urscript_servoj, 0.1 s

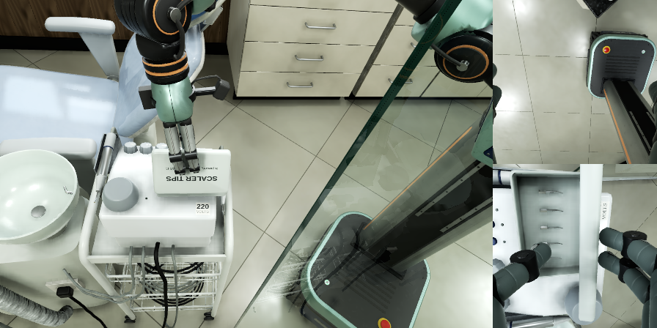R joints -14 109 86 -53 75 126, 449 -523 981, 7 28 -96, 68 69 24, 41, tips 0 -29 145, 12 29 146, -12 28 147. L joints 13 121 139 -59 77 -49, 314 326 1047, 0 0 -100, 0 -100 0, 126, tips 0 75 145, 12 -74 147, -12 -74 147. Torso joints 622. Camera 687 -294 1424, -53 -26 -81, -59 79 13
servoj([-0.2457, 1.9071, 1.5074, -0.9269, 1.3060, 2.2034]) # right
rq_move(172) # right
set_thumb([0.000, -0.029, 0.145]) # right
set_index([0.012, 0.029, 0.146]) # right
set_middle([-0.012, 0.028, 0.147]) # right
servoj([0.2228, 2.1146, 2.4212, -1.0318, 1.3357, -0.8483]) # left
rq_move(0) # left
set_thumb([0.000, 0.075, 0.145]) # left
set_index([0.012, -0.074, 0.147]) # left
set_middle([-0.012, -0.074, 0.147]) # left
set_torso([0.622])

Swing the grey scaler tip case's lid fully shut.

servoj([-0.2559, 1.9460, 1.4995, -0.9075, 1.3211, 2.2057]) # right
set_thumb([0.000, -0.030, 0.145]) # right
set_middle([-0.012, 0.028, 0.146]) # right
servoj([0.2238, 2.1097, 2.4209, -1.0346, 1.3397, -0.8468]) # left
